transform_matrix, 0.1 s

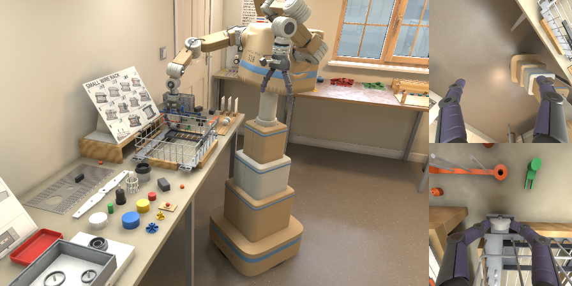R 478 -248 52, 3 2 -100, -64 77 0, 33, tips 0 -26 146, 0 24 146. L 370 422 396, 0 0 -100, 0 -100 0, 126, tips 0 75 146, 0 -74 147. Base. Camera 1176 1243 725, -50 -75 -43, -84 54 3
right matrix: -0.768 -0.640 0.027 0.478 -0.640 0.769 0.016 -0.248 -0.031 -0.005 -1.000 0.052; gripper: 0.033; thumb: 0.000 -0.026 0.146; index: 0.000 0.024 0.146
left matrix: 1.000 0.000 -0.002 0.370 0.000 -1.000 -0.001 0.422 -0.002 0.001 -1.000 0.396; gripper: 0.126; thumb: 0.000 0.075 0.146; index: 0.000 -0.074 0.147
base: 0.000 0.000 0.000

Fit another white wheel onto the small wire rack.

right gripper: 0.035; thumb: 0.000 -0.028 0.146; index: 0.000 0.026 0.146
left matrix: 1.000 0.000 -0.003 0.370 0.000 -1.000 -0.001 0.422 -0.003 0.001 -1.000 0.396
